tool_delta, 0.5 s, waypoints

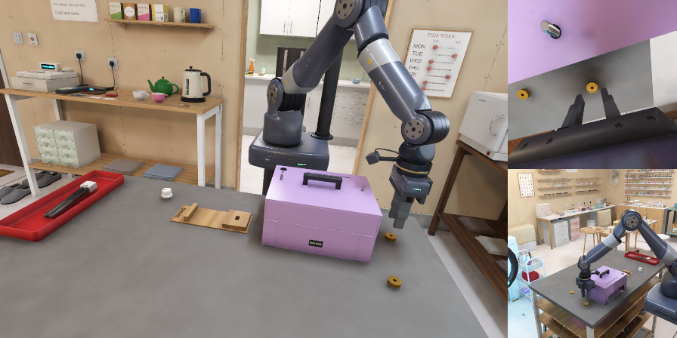R 365 356 585, 0 100 1, 19 -1 98, 33. Base. Camera 1290, 2 39 92, 100 -6 0

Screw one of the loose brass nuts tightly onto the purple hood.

R500500550500500500500
